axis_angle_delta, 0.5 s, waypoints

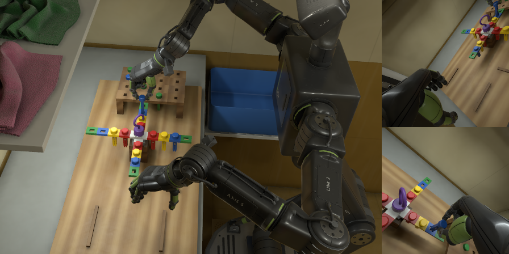R 524 -107 177, 0 0 -100, 100 1 0, 8, tips 15 31 124, 15 62 125, 7 45 63, -10 43 56, -22 42 51. L 437 355 231, 0 2 -100, -90 44 1, 66, tips 15 -6 124, 21 -87 125, 4 -87 125, -13 -87 121, -27 -87 110. Base. Camera 388 1103 1161, -2 -74 -67, -100 -3 6

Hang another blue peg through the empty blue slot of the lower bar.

right position: 0.0 0.0 -0.2; gripper: 0.0; thumb: 0.1 1.3 -0.4; index: 0.2 -1.3 -0.4; middle: 0.0 0.0 0.0; ring: 0.0 -0.1 0.0; little: 0.0 0.0 0.0
left gripper: 6.6; thumb: 0.1 0.0 0.1; index: 0.0 0.0 0.0; middle: 0.0 0.0 0.0; ring: 0.0 0.0 0.0; little: 0.0 -0.3 -0.1
base: 0.0 0.0 0.0
